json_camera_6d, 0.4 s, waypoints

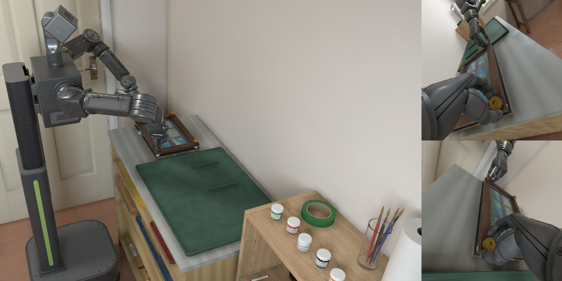R -253 38 2032, -6 85 52, 0 -52 85, 29, tips 14 19 104, 20 60 105, 5 61 105, -8 36 47, -18 35 42. L -387 -115 2265, -6 85 52, -67 -42 61, 30, tips 12 -18 104, 20 -60 105, 5 -61 105, -8 -35 52, -18 -33 48. Base. Camera 2000, 6 -85 -52
{"right": {"position": [-0.253, 0.038, 2.032], "rotation": [-0.998, -0.052, -0.034, -0.002, -0.520, 0.854], "gripper": 0.029, "thumb": [0.014, 0.019, 0.104], "index": [0.020, 0.060, 0.105], "middle": [0.005, 0.061, 0.105], "ring": [-0.008, 0.036, 0.047], "little": [-0.018, 0.035, 0.042]}, "left": {"position": [-0.387, -0.115, 2.265], "rotation": [-0.736, 0.318, -0.598, -0.675, -0.421, 0.606], "gripper": 0.030, "thumb": [0.012, -0.018, 0.104], "index": [0.020, -0.060, 0.105], "middle": [0.005, -0.061, 0.105], "ring": [-0.008, -0.035, 0.052], "little": [-0.018, -0.033, 0.048]}, "base": [0.000, 0.000, 0.000]}

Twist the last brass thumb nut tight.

{"right": {"position": [-0.251, 0.038, 2.031], "rotation": [-0.948, 0.117, -0.295, -0.312, -0.514, 0.799], "gripper": 0.030, "thumb": [0.013, 0.018, 0.104], "index": [0.020, 0.060, 0.105], "middle": [0.005, 0.061, 0.105], "ring": [-0.008, 0.034, 0.053], "little": [-0.018, 0.033, 0.048]}, "left": {"position": [-0.387, -0.115, 2.262], "rotation": [-0.499, 0.423, -0.757, -0.864, -0.305, 0.399], "gripper": 0.030, "thumb": [0.012, -0.018, 0.104], "index": [0.020, -0.061, 0.105], "middle": [0.005, -0.061, 0.105], "ring": [-0.008, -0.035, 0.054], "little": [-0.018, -0.033, 0.049]}, "base": [0.000, 0.000, 0.000]}
